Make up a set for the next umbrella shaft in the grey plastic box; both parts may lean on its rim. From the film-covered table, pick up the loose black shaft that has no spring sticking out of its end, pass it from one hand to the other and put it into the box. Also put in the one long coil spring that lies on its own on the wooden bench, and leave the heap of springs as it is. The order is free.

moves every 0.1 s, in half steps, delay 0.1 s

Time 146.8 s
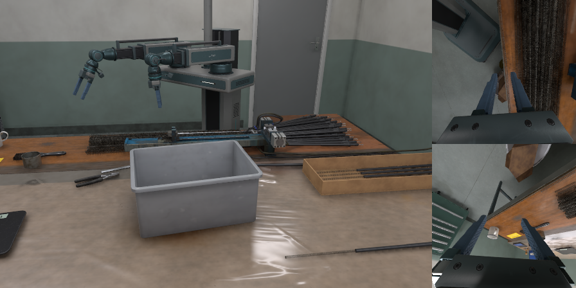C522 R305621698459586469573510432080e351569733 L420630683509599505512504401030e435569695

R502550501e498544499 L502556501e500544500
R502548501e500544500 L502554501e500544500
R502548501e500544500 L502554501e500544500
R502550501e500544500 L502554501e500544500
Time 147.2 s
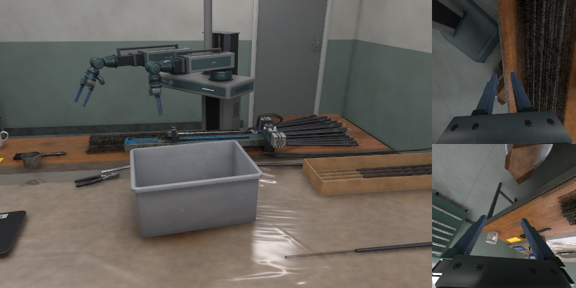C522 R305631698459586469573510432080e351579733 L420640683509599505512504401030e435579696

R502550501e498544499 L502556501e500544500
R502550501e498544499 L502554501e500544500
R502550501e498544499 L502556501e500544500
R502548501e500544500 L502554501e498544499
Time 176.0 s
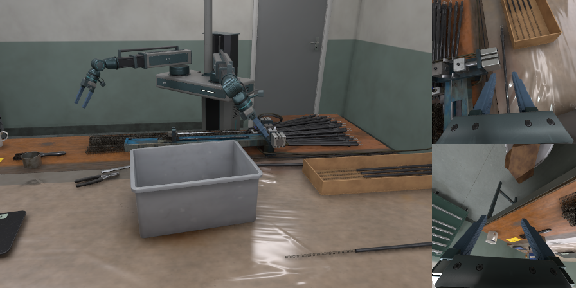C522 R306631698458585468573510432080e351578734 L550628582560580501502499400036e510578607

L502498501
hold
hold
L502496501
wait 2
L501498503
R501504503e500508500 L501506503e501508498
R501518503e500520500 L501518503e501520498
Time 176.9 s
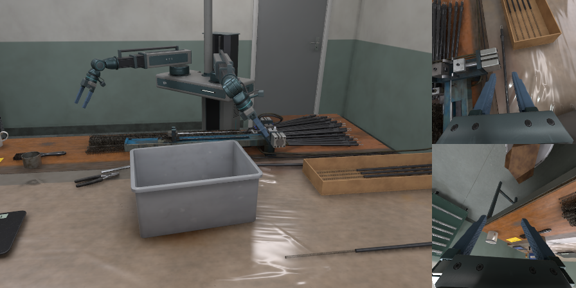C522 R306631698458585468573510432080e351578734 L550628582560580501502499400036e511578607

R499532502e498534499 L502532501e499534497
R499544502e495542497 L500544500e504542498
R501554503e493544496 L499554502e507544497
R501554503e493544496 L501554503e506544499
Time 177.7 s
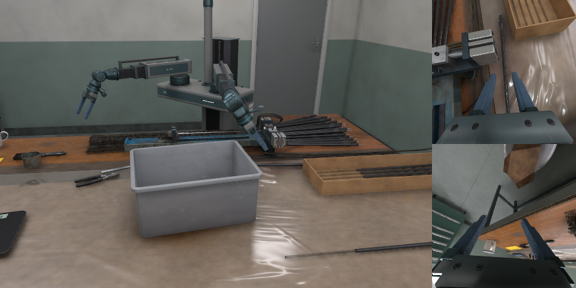C522 R306649698459586469573510432080e351597733 L550646582559581501502499400036e511597607

R499550502e498544499 L500548500501500496500e501544498
R501550503e498544499 L501548503e501544498
R502546501e502544501 L501546503e500544500
R502538501e507544504 L501536503e496544499
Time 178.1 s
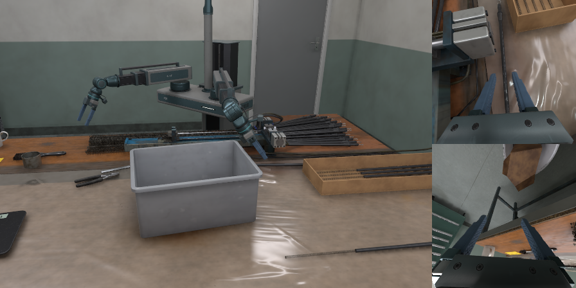C522 R306659698459586469573510432080e351607733 L550656582559581501502500400036e511607607

R502524501e505530503 L499522502e496530499
R501506503
L502496501
hold
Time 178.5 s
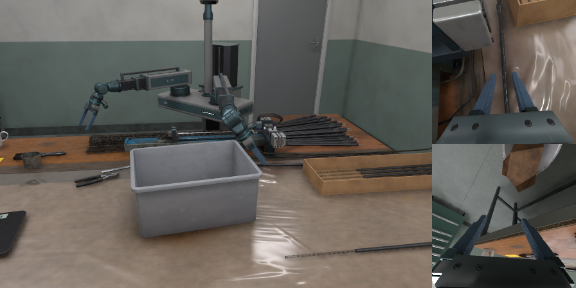C522 R306664698458585468573510432080e351610734 L550661582560580501502500400036e510610607

hold
hold
L502502501501500503500
L500506500500498507500
L501510498501498510500
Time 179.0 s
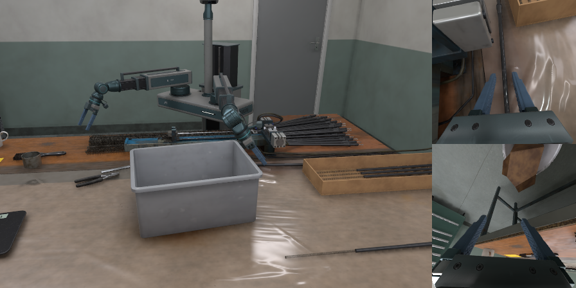C522 R306664698458585468573510432080e351610734 L550661582559581501502500400036e512610606

L500510500501500510500
L500510500500500512500
L499510502500500512500
L502510501500500512500
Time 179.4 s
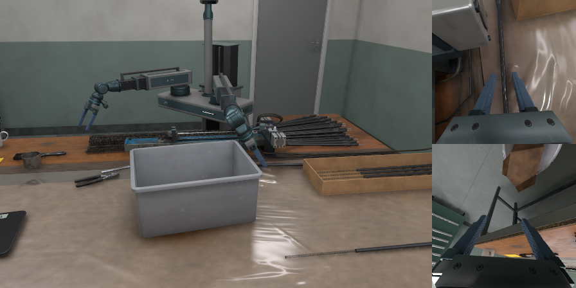C522 R306664698458585468573510432080e351610734 L550664581553585502503500400036e514610606

L502510501500500512500
L501498503500500500500
hold
hold
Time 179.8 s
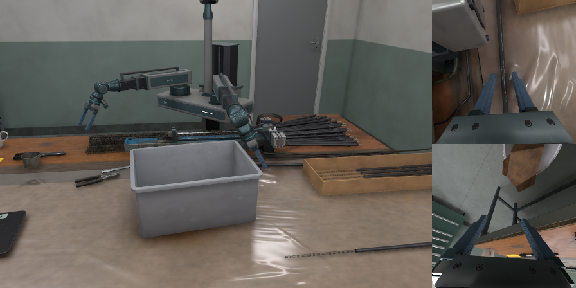C522 R306664699458585468573510432080e351610734 L550665581549587501502500400036e517610606

hold
hold
hold
L502498501500500500464
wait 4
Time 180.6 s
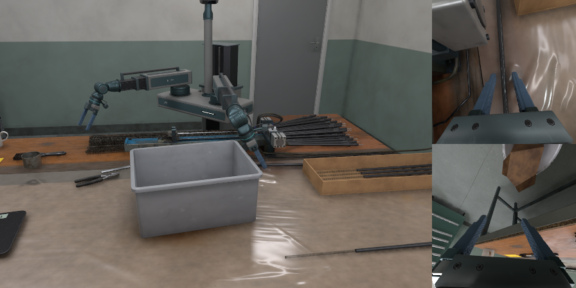C522 R306664698458585468573510432080e351610734 L550665581550587501502500400035e516610606

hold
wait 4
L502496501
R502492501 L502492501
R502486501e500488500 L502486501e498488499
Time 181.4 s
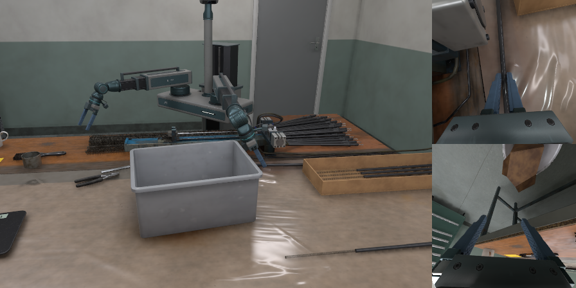C522 R306664698458585468573510432080e351610734 L550665581550587501502500400012e516610606

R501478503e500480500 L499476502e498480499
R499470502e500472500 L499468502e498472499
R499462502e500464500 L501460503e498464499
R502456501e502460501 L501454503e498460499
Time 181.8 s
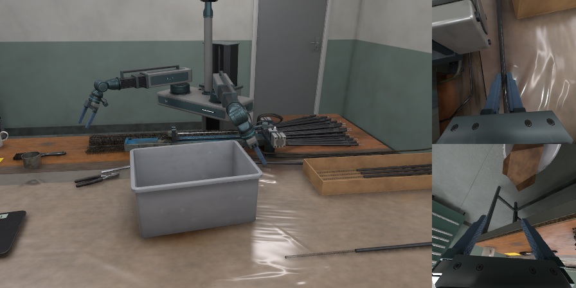C522 R306660698458585468573510432080e351607734 L550661581550587501502500400013e516607606

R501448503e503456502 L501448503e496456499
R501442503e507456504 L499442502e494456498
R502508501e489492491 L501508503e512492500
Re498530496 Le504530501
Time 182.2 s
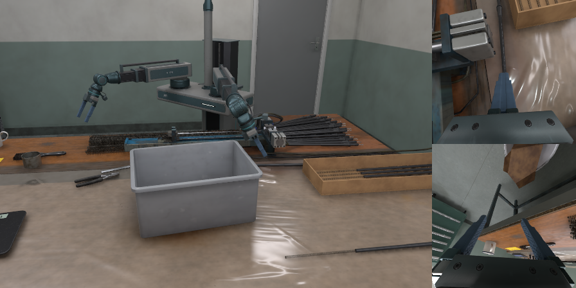C522 R306650698457584467573511432080e352597734 L550651581551586501502500400000e516597606

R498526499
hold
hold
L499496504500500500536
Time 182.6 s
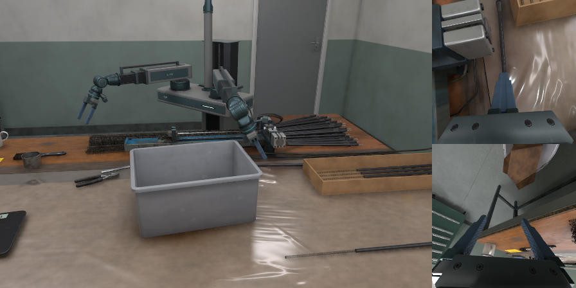C522 R306654698458585468573510432080e351601734 L550656581550587501502500400000e516601606

L498496506
L498496506498498499500
hold
L502496501500500500500
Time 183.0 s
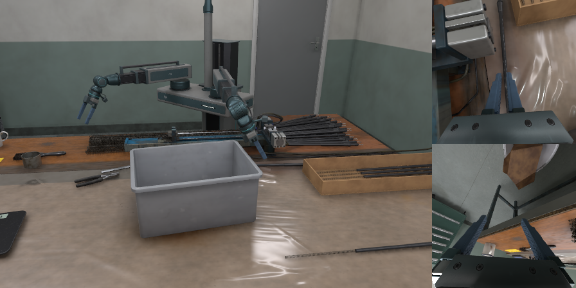C522 R306654698458585468573510432080e351601734 L550655582550587501503500400017e516601607

hold
hold
hold
R501502503 L501502503
R501516503e500518500 L501516503e500518500
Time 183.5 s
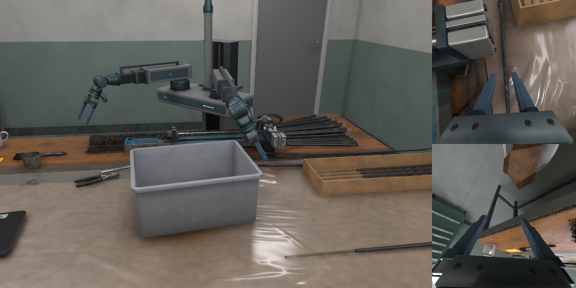C522 R306654698458585468573510432080e351601734 L550655582550587501503500400036e516601607

R501532503e500534500 L499530502e500534500
R500540500e500542500 L499540502e500542500
R500536500e500540500 L501536503e500540500
R501524503e500526500 L502522501e500526500
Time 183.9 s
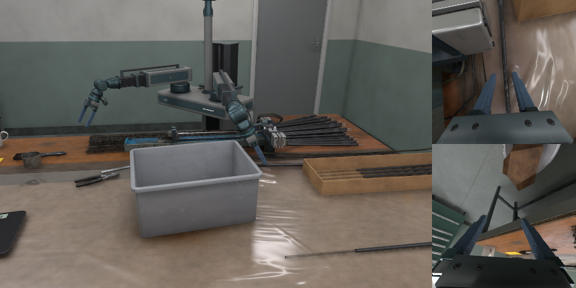C522 R306660698458585468573510432080e351607734 L550661582550587501503500400036e516607607

R501508503
hold
hold
hold
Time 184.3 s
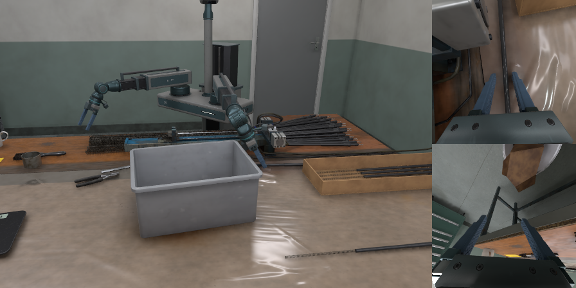C522 R306663698458585468573510432080e351610734 L550665582550587501503500400036e516610607

L501498503500500500464
hold
hold
hold
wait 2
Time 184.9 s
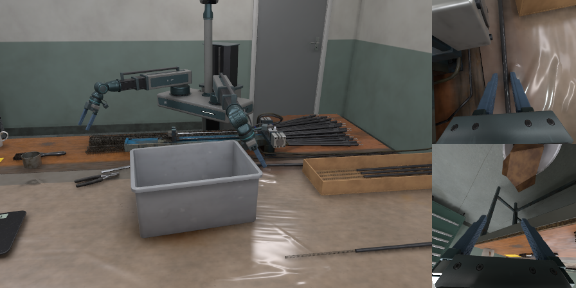C522 R306664698458585468573510432080e351610734 L550665582550587502503500400013e516610607

hold
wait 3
R501496503 L499496502
R501490503e500494500 L499490502e498494499
R501484503e500486500 L502482501e500486500
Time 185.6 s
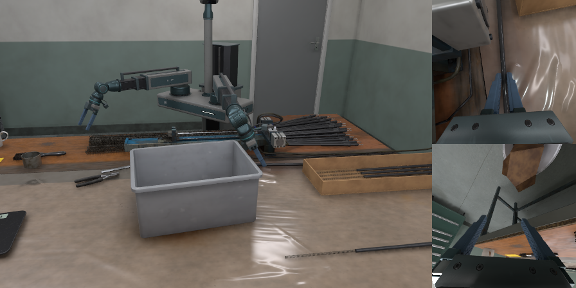C522 R306663698458585468573510432080e352610734 L550665582550587502503500400012e516610607

R500474500e498478499 L502474501e500478500
R500468500e500470500 L502466501e500470500
R501460503e500462500 L499458502e499462502
R501454503e502458501 L499452502e497458501
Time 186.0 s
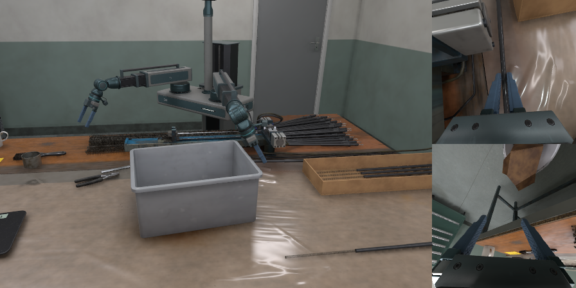C522 R306658698458585468573510432080e351606734 L550659582550587502503500400012e516606607

R501446503e503456502 L501446503e496456499
R502440501e507456504 L501440503e493456500
R501440503e507456504 L501438503e493456500
R499442502e503456502 L501440503e496456499
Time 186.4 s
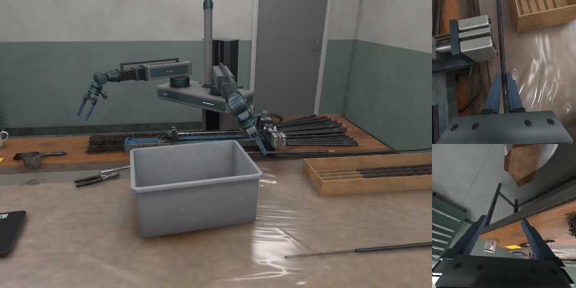C522 R306647698457584467573511432080e352596734 L550649582551586502503500400012e515596607

R499446502e500456500 L502444501e500456500
R502444501e502456501 L502442501e498456499
R502444501e502456501 L502442501e498456499
R501446503e502456501 L501444503e497456501
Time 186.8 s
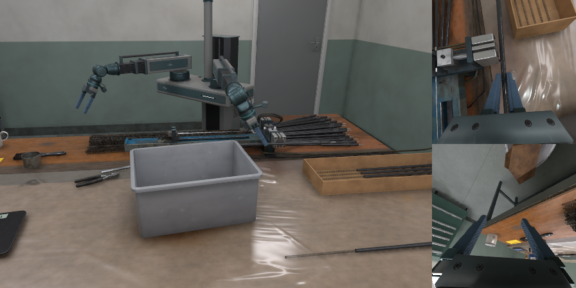C522 R306637698456584467573511432080e352586735 L550639582552585502503500400012e515586607

R501446503e500456500 L501444503e500456500
R501444503e502456501 L501444503e498456499
R501444503e502456501 L499442502e498456499
R499444502e502456501 L499442502e498456499
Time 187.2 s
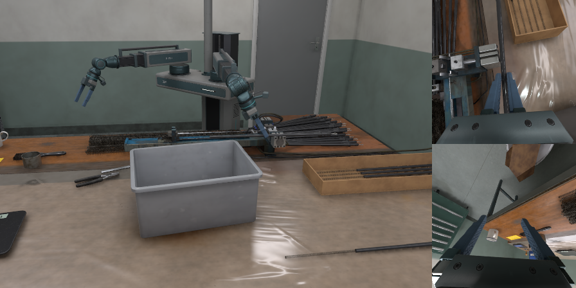C522 R306627698456584467573511432080e352576735 L550629582552586502503500400012e515576607

R499444502e502456501 L502442501e498456499
R501444503e502456501 L502442501e500456500
R501446503e500456500 L501446503e500456500
R501444503e502456501 L501442503e497456501
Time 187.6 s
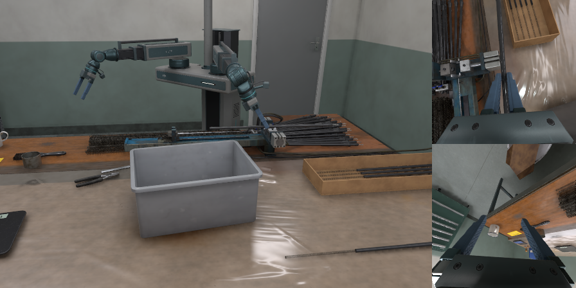C522 R306617698456584467573511432080e352566735 L550619582552586502503500400012e515566606

R501444503e502456501 L501442503e497456501
R501444503e502456501 L501442503e497456501
R502446501e500456500 L501444503e500456500
R502444501e502456501 L502444501e498456499
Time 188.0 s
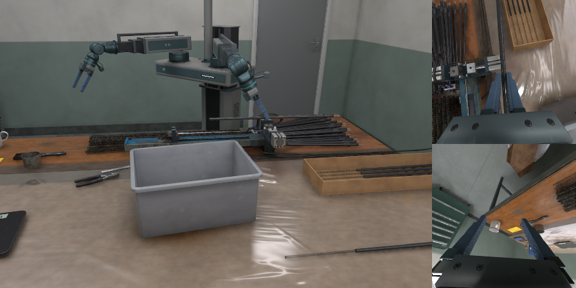C522 R306607698457584467573511432080e352556735 L550609582552586502503500400012e515556607

R501444503e502456501 L502442501e498456499
R499444502e500456500 L501442503e497456501
R499446502e498456499 L501446503e499456502
R501444503e502456501 L501444503e497456501
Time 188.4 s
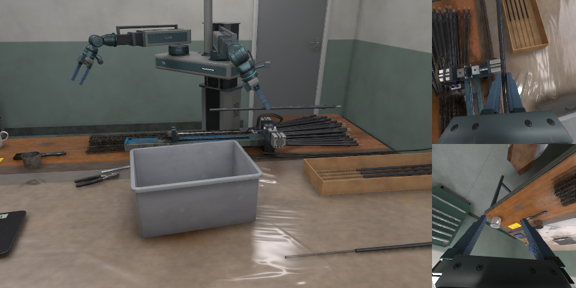C522 R306597698457584467573511432080e352546735 L550599582552586502503500400012e515546607

R501444503e502456501 L501442503e497456501
R501444503e502456501 L501442503e497456501
R501448503e498456499 L501448503e500456500
R501456503e495456497 L501454503e506456499
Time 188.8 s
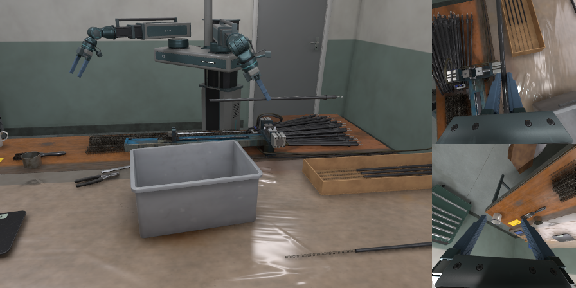C522 R306587698457584467573511432080e352536735 L550589582552586502503500400012e515536607

R501464503e493462496 L501464503e506462499
R501476503e498476499 L499474502e501476498
R501486503e500488500 L499484502e498488499
hold
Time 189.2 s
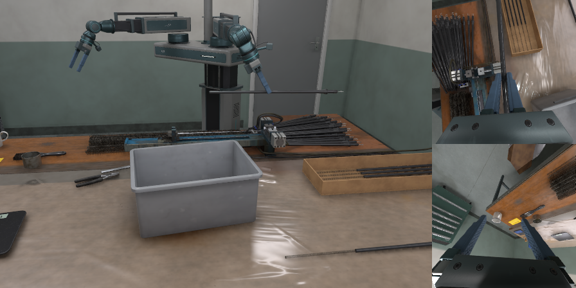C522 R306581698458585468573510432080e352528734 L550582582550587502503500400012e516528607

hold
R503498499500500500476
R515498491497498498500 L491498499499504502500
R533500479494496494500 L479500496498510503500
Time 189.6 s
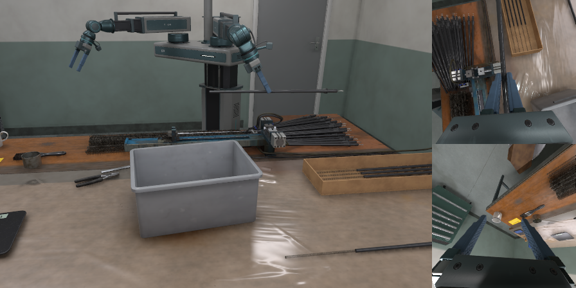C522 R307581697459585467573509432080e352528734 L549582582550587501502500400012e515528607

R553500463492494490500 L465502491497514505500
R569502450492492487500 L453504488495518508500
R582500444490490486500 L441506485493524510500
R591498438488488482500 L435506486496526509500
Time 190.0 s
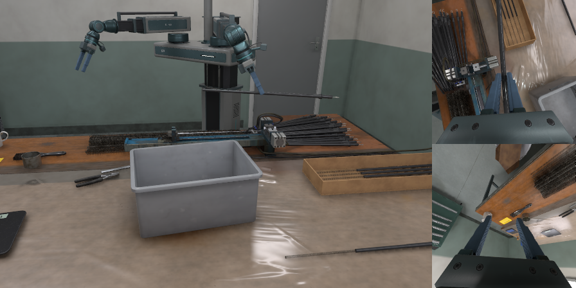C522 R319582689466586461576501436056e357528731 L541584579545589493491497400012e512528609

R595496436486486481500 L432504487496526509500
R596494434486486481500 L431504485493526510500
R597492437486486481500 L429502487493526510500
R597490437486486481500 L429500492495526508500
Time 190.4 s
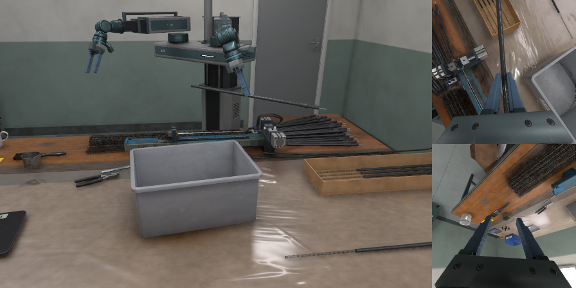C522 R339581675482585451581485444056e366528725 L526585576536591482472492404012e504528612

R597488437487486480500 L426500492495526508500
R597486439487486480500 L428500493495526508500
R599482441487486480500 L428498493495526508500
R599480441487486480500 L427498495495526508500
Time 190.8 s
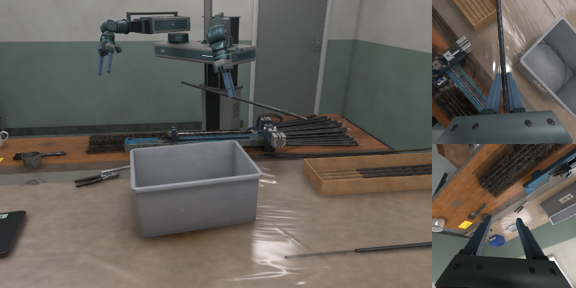C522 R363579660502581442583466455056e376528716 L509586573525593471452486413012e494528616

R598480442489486481500 L424498496495526508500
R598478442489486481500 L423496497495526508500
R598476445489486481500 L423496500495526508500
R597474447489484481500 L424494503496526509500
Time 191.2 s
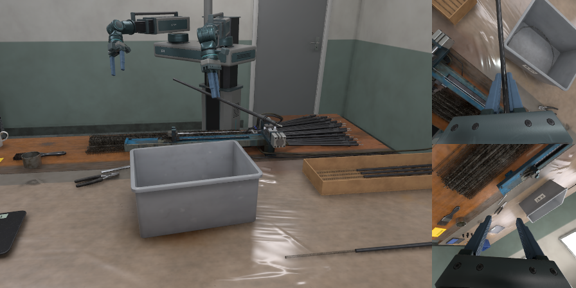C522 R382575648517576437581453465056e382528710 L494586571514593465439480423012e489528619

R597472447490484479500 L420494502496528509500
R598472445492484480500 L418494504496528509500
R597474447492484483500 L417494506496526509500
R597474447494484484500 L418492508495526511500
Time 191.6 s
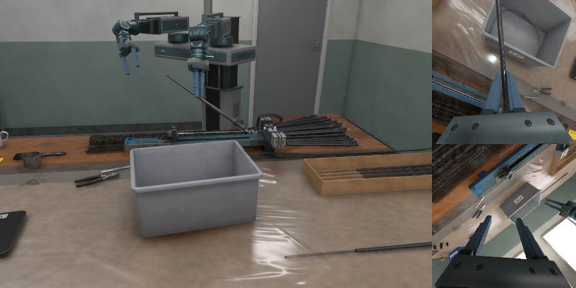C522 R405570635536567436576439479056e392528698 L474585571498592461425473440012e480528621

R597478447495482485500 L415490509496528514500
R596482446498480489500 L414490511497528515500
R588490446499480494500 L417490510501526517500
R576500450503482499500 L424488510500522519500
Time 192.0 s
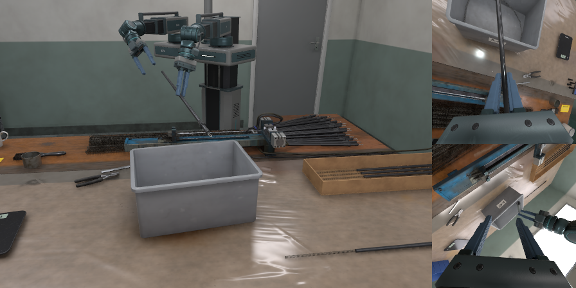C522 R424567624549563440573433489056e399528688 L458584573483590461418465454012e475528622

R559508457504482505500 L438486510501518520500
R544512466504484508500 L450486510502514518500
R527512477504488508500 L467488507503510514500
R513510487504492508500 L478490505502506508500
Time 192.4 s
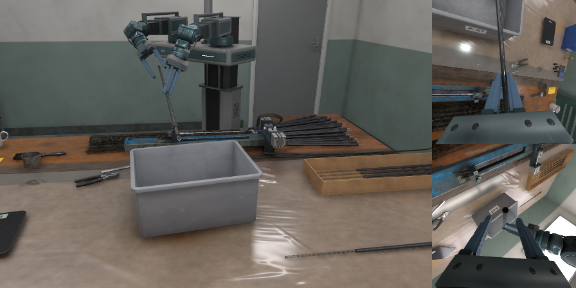C522 R436570615553568449577437497056e407528671 L445583574465587466419454465012e472528621

R505504496
hold
L499494504500500500500
R501496503
L501496503
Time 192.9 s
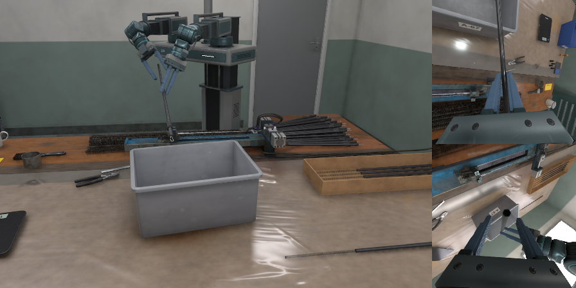C522 R437571614553569451579438497056e408528669 L444582574463587466419452465012e472528620

hold
R498498503
R497498505
hold
hold
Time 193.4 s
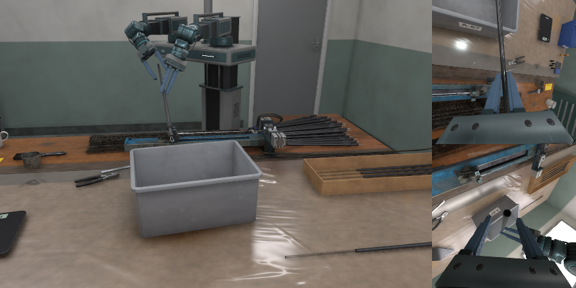C522 R437571614553569451579438497056e408527669 L444582574463587467419452465012e472527620

hold
R501496503498500499460
R501496503498500499460
R501498503500500500460 L501496503499500502500
hold
R501498503500500500460
R499496504500500500462
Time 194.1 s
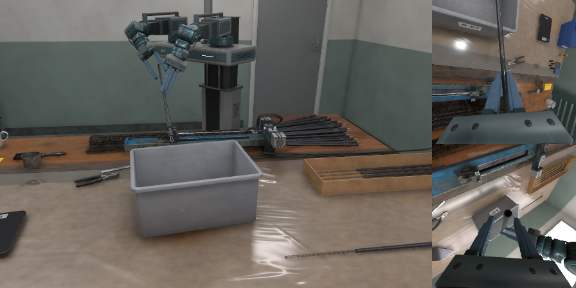C522 R437571614553569451579438497030e408528669 L444582574463587467420452465012e473528620

hold
hold
hold
hold
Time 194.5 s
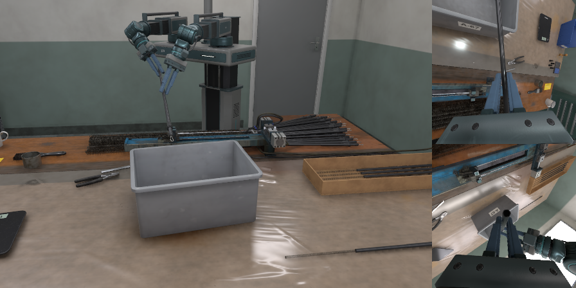C522 R437571614553569451578438498011e408528669 L444582574462586467420452465012e473528620

hold
hold
L501496503498500499532
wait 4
L499496502500500500500
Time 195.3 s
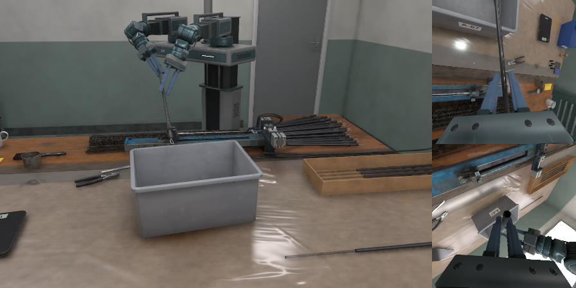C522 R436571614553569451579438497010e408528669 L444582574463587466419452465027e472528620

R502494501
hold
hold
hold
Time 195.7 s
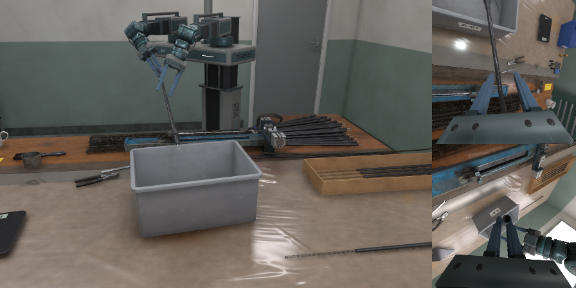C522 R437572614553570451579438497010e408528669 L444582574463587466420452465044e472528620

hold
hold
L499496504
hold
L499496504
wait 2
R508498496499502502500 L516496501500498500500
R517500485502506501500 L536496500498494499500
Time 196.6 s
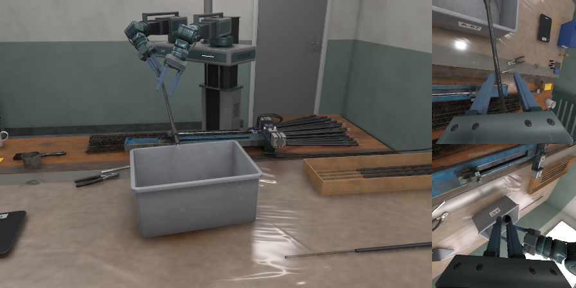C522 R437572614552570451579438497010e409528669 L444582574463587466420452465044e473528620

R531502475503510502500 L558496500498490499500
R538506468505514503500 L575496499497488498500
R544506462507516504500 L588496498498486496500
R550506456505518503500 L598496497498484496500
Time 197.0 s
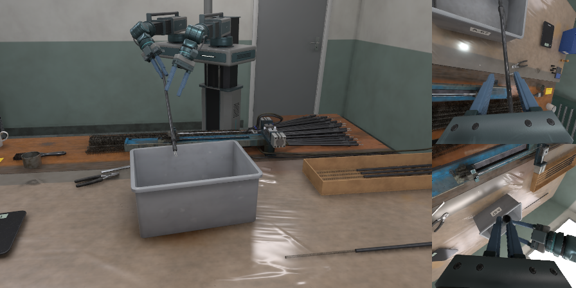C522 R442573608547572450579440489010e416528665 L455582574466586463421452461044e480528622

R550506456505518503500 L600496497498484496500
R550506456506516502500 L601496499498484496500
R547502457504516501500 L598496500498484496500
R547502457503518502500 L601496499498484496500
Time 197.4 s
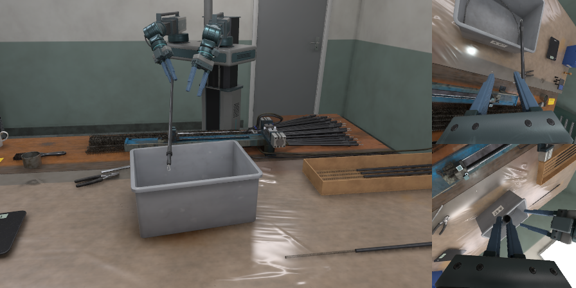C522 R453576599538577448579444475010e429528656 L476582573472587458425453453044e494528625

R549502458502518504500 L601496499496484495500
R548500460501516503500 L600494501496484495500
R546498459502516501500 L600494501498484496500
R547498457502516501500 L600496501498484496500
